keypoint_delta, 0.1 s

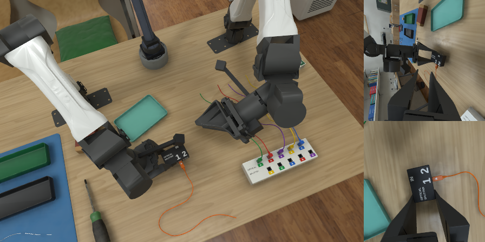R -87 653 208, 30 94 14, 43 0 -90, 44. L 15 536 263, -78 51 -35, 49 86 16, 28. Camera 687, -6 89 45, 100 7 0

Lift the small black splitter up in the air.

R488481504526490499522487519 L497504490497500506497500505
